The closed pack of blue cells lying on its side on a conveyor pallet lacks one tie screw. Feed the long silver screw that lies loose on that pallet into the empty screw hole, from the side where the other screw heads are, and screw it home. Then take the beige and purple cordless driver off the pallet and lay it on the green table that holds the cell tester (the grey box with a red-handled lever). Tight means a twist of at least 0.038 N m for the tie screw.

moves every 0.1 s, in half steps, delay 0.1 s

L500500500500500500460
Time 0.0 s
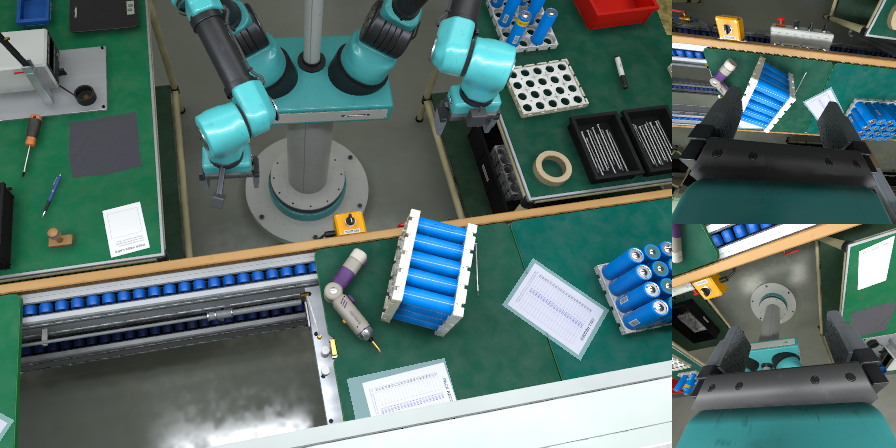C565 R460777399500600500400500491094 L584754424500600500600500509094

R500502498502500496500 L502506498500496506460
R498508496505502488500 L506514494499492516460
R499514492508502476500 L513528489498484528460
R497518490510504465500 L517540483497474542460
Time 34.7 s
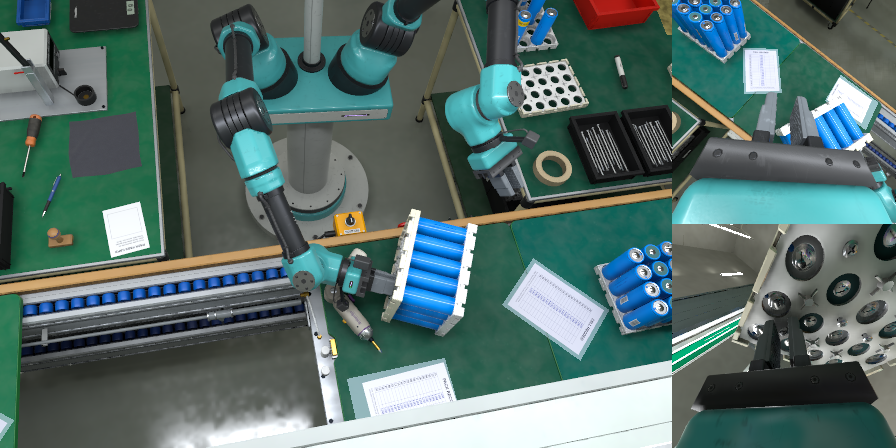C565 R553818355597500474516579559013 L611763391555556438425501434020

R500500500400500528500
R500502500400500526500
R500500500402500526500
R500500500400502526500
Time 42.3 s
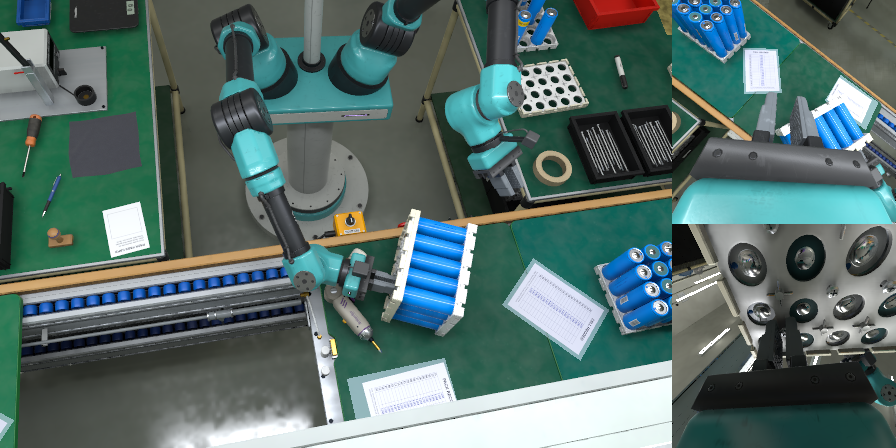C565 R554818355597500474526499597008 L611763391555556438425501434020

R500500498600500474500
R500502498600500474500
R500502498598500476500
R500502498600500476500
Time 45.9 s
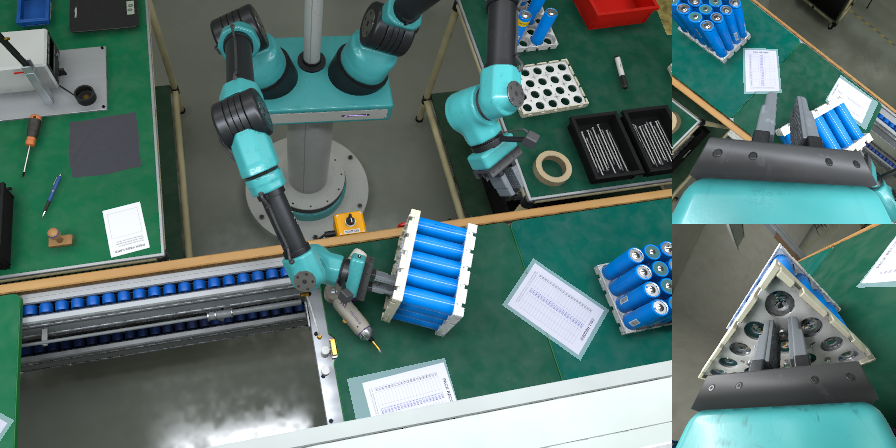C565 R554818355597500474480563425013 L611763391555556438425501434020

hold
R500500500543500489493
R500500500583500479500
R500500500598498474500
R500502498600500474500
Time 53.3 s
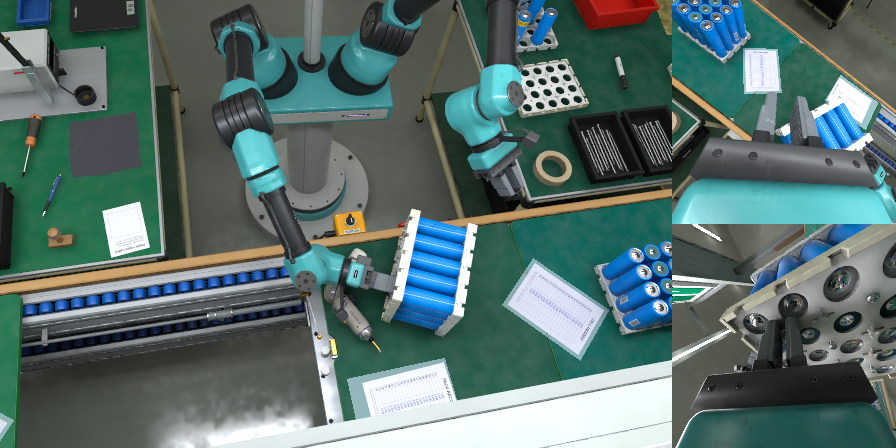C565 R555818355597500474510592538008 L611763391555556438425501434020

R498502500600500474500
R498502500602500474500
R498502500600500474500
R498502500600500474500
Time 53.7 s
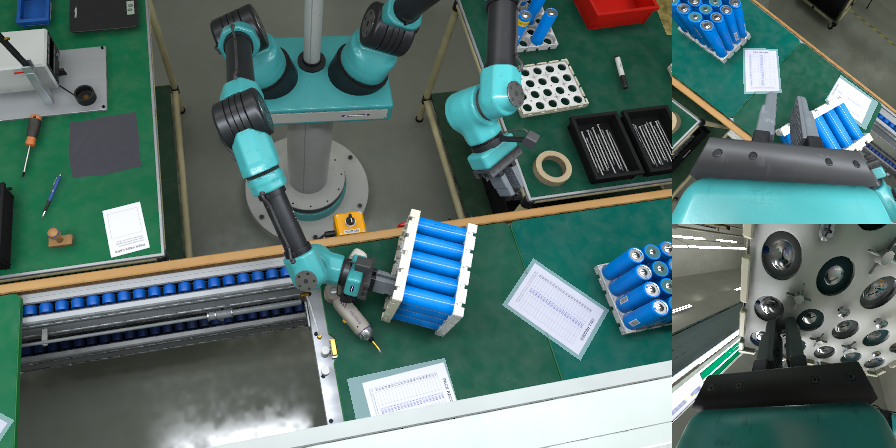C565 R555818355597500474525527593008 L611763391555556438425501434020

R498502500600500474500
R498502500600500474500
R498500500600500474500
R498500500602500474500
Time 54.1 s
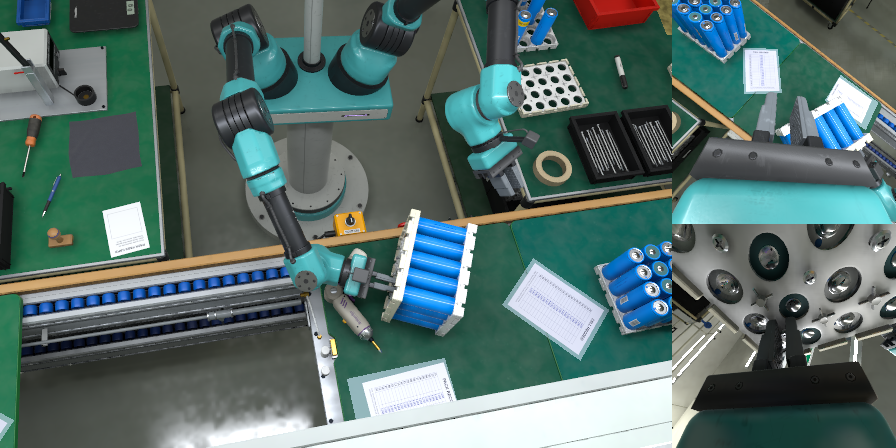C565 R555818355597500474524461589008 L611763391555556438425501434020

R498500500600500474500
R498502500600500474500
R498502500598500474500
R498502500600500474500
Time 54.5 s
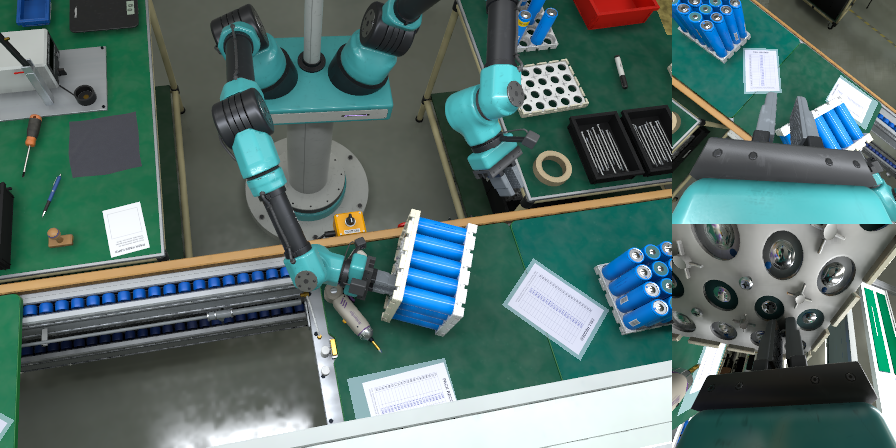C565 R555818355597500475510408537008 L611763391555556438425501434020

R498502500602500474500
R498502500588500478505
R498502500516500497500
R498500500441500516500
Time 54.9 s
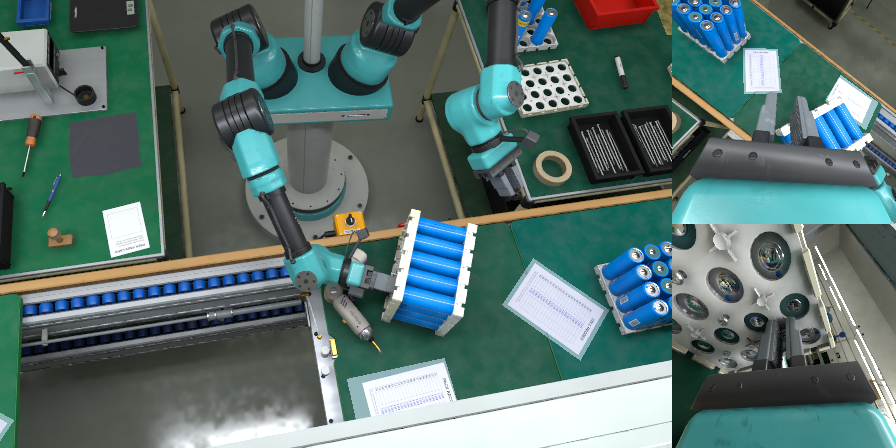C565 R554818355597500474491407466014 L611763391555556438425501434020

R500498500406500524500
R500500500400500526500
R500500500400502526500
R500500500400500524500
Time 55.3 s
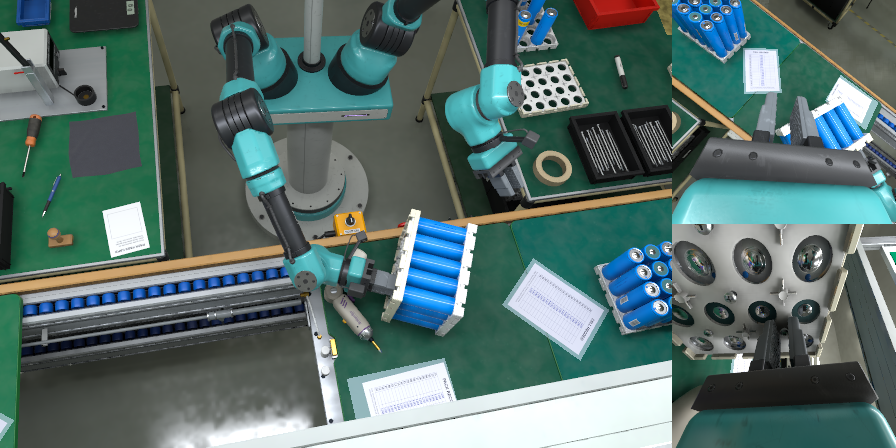C565 R554818355597500475507403524013 L611763391555556438425501434020

R500500500400500526500
R500500500400500526500
R500500500400500526500
R500502500400500526500
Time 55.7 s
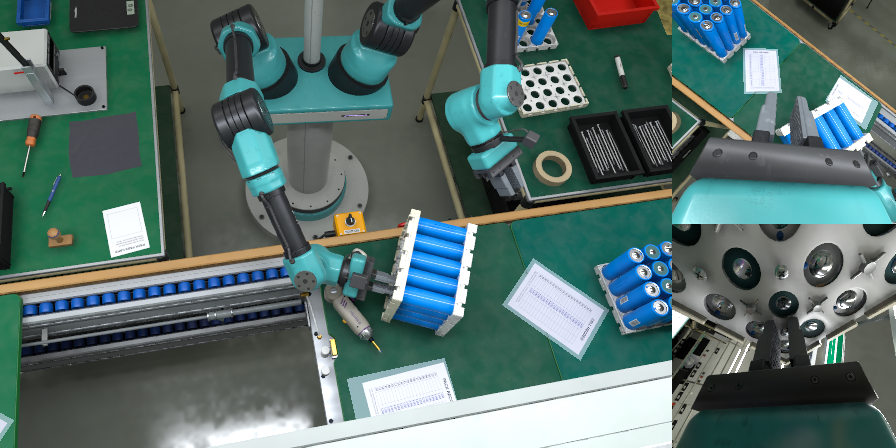C565 R554818355597500474522448583013 L611763391555556438425501434020

R500500500400500526500
R500500500400500526500
R500500500400502526500
R500500500400502526500
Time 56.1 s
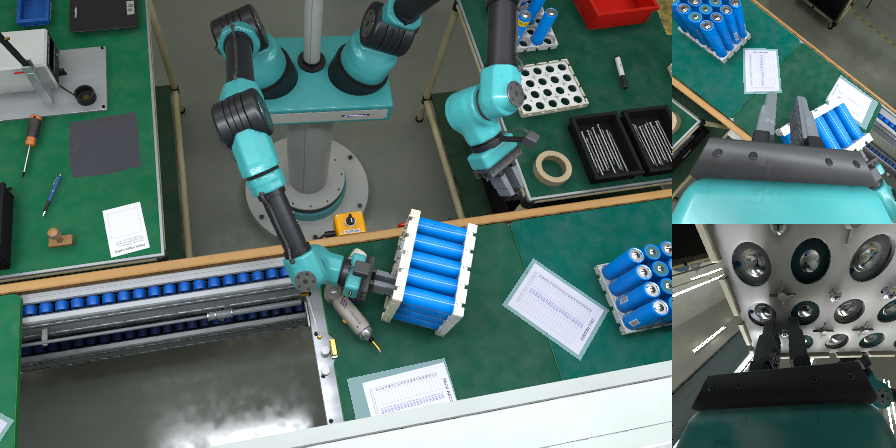C565 R554818355597500475525523594013 L611763391555556438425501434020

R500500500400500526500
R500500500402500526500
R500500500400500526500
R500500500400500526500
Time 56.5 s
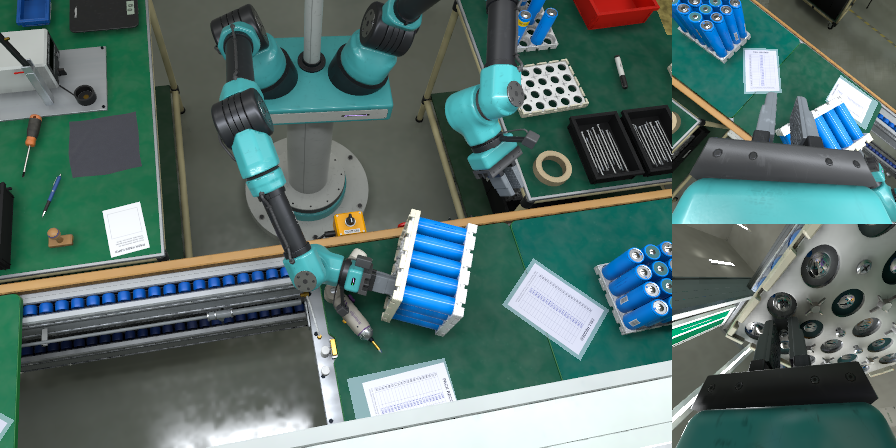C565 R554818355597500474514585551013 L611763391555556438425501434020

R500500500398500528500
R500500500398500528500
R500500500400500526500
R500500500400500526500
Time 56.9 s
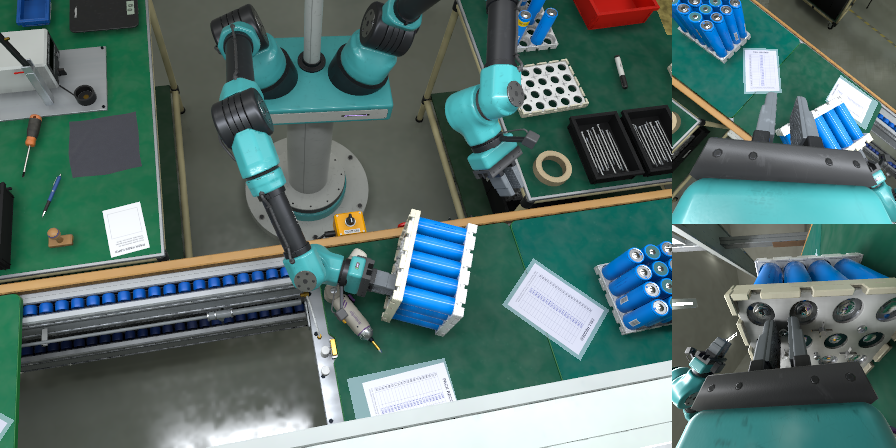C565 R554818355597500474494597478013 L611763391555556438425501434020

R500500500408500524500
R500500500443500514500
R500500500480500505500
hold
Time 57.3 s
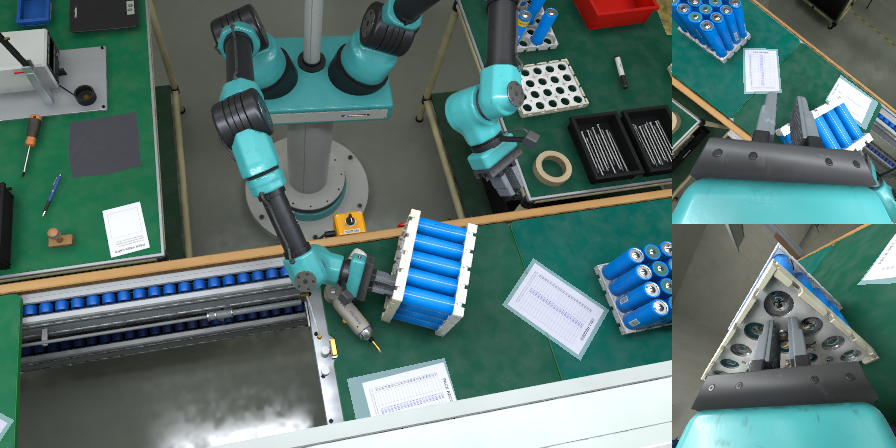C565 R554818355597500474480564425013 L611763391555556438425501434020

hold
R500500500543500489493
R500500500586500477500
R500500500598500474500
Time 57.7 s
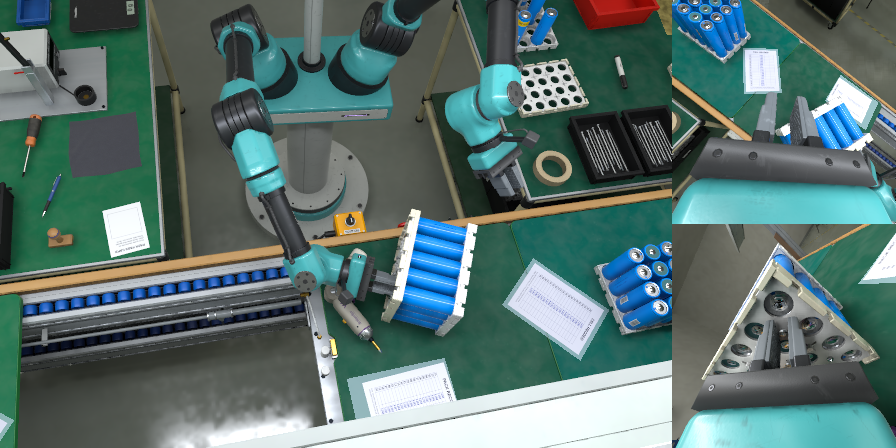C565 R554818355597500474483573434012 L611763391555556438425501434020

R500502498600500474500
R500502498600500474500
R500502498600500474500
R500502498600500474500
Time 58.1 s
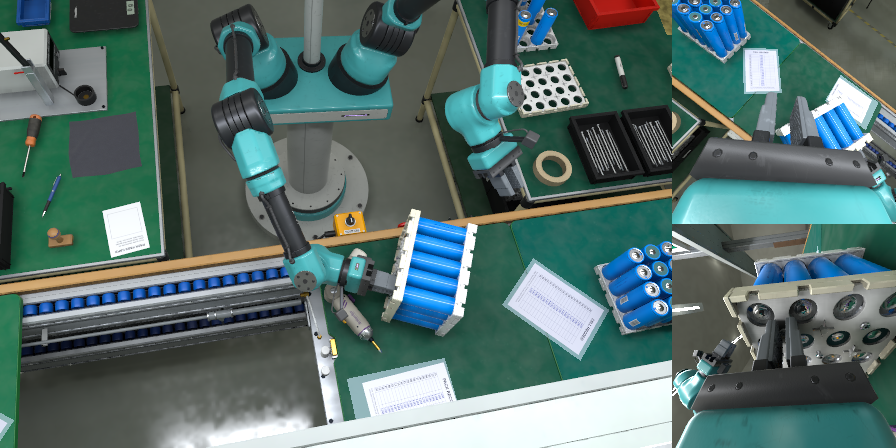C565 R554818355597500474501600502009 L611763391555556438425501434020

R500502500598500474500
R500502500600500474500
R500502500600498474500
R500500498600498474500
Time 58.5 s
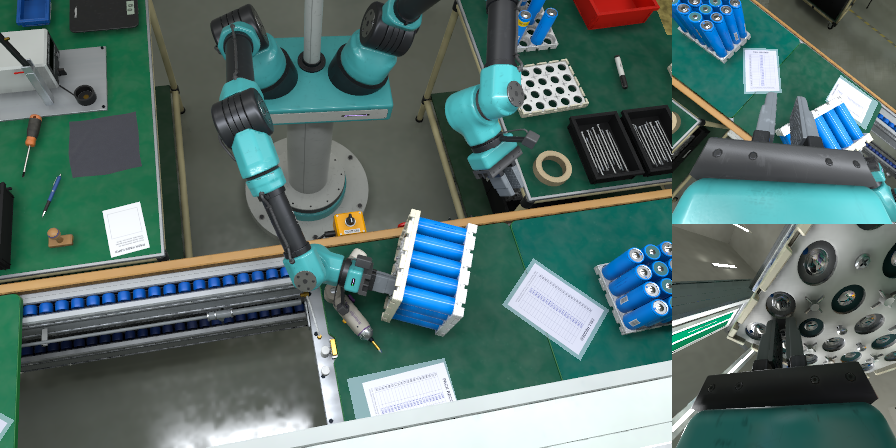C565 R554818355597500474521562576008 L611763391555556438425501434020

R500500498600500474500
R500500498602500474500
R500500498600500474500
R500500498600500474500
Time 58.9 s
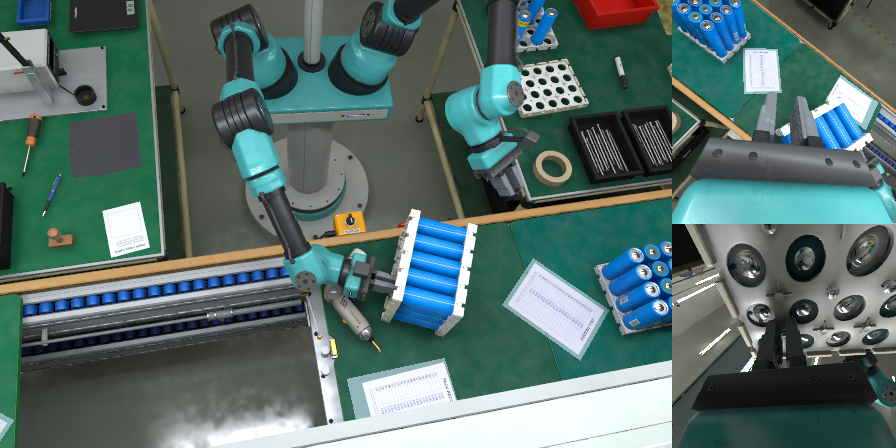C565 R554818355597500475525498597008 L611763391555556438425501434020

R500500498598500476500
R500500498600500474500
R500500498600500474500
R500502498600500474500
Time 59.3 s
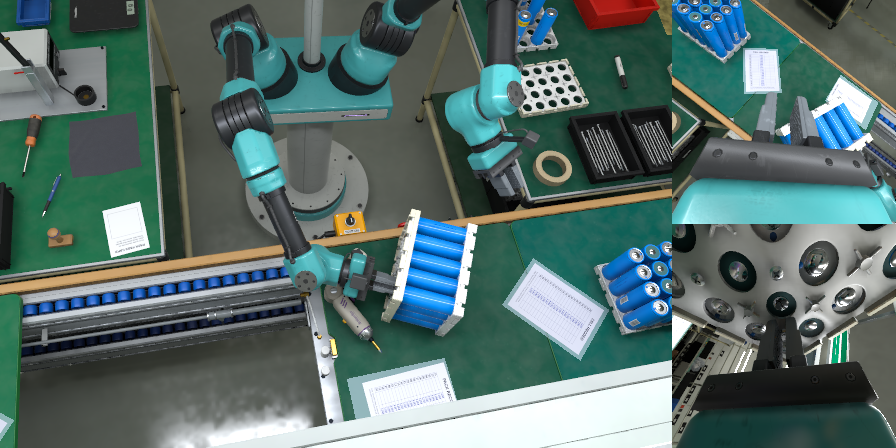C565 R554818355597500475518429568008 L611763391555556438425501434020

R500502498600500474500
R500502498600500474500
R500502498600500476500
R500502498587500480505
